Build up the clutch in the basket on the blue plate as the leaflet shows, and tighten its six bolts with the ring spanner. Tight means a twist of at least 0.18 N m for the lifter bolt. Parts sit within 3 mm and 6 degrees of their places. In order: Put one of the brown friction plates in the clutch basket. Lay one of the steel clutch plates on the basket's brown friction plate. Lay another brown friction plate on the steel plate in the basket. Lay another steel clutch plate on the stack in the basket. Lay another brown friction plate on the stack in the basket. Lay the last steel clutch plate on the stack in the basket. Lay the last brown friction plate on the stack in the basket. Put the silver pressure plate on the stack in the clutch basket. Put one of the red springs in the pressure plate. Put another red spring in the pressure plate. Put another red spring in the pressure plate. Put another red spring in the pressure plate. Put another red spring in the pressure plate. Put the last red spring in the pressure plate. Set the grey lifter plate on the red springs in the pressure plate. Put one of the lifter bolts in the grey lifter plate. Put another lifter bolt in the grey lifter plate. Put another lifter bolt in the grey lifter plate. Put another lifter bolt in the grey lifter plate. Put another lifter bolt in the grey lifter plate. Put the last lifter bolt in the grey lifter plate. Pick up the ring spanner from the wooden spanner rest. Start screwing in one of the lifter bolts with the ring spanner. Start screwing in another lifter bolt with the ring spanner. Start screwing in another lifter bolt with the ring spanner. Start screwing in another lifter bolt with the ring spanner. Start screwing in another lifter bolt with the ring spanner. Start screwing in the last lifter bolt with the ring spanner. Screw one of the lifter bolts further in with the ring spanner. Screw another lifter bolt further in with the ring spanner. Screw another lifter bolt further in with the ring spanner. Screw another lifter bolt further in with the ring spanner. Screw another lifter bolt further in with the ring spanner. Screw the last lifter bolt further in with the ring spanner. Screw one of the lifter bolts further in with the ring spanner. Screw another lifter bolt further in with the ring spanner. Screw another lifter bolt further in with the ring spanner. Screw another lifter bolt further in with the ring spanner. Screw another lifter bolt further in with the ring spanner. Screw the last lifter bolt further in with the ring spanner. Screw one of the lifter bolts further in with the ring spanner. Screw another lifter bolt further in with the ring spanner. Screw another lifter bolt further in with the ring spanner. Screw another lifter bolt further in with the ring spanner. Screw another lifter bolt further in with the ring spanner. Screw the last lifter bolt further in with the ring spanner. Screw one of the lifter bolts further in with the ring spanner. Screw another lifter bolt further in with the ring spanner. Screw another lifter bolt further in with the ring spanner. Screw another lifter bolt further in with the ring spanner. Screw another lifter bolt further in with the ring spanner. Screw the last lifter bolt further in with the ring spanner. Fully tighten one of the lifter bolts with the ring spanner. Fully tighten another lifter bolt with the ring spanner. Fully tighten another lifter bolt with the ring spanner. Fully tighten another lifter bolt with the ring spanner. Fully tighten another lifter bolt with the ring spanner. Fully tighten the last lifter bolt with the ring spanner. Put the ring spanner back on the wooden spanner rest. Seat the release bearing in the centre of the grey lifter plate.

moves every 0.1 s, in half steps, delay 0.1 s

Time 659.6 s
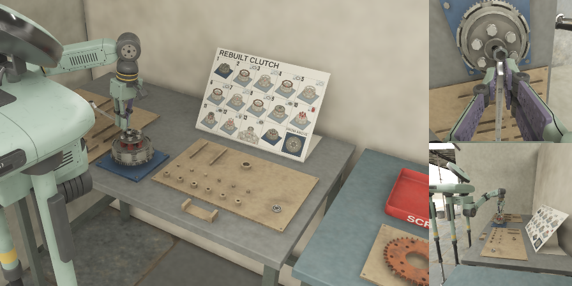C532 R439678566488599497444491418010e361637545

R504500482500380500500e493502495
R509500482500378500500e491500491
R513498482500380500500e490506494
R519498481500380500500e494514501
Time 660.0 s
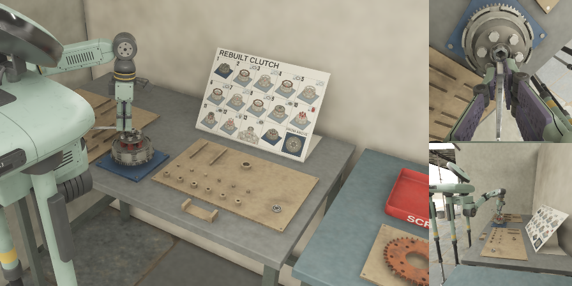C532 R440678562496599489536491407010e358638543

R524500485498380501500e494506496
R528500488498382501500e495498496
R530498493500382500500e498496496
R532500497500384500500e500498500
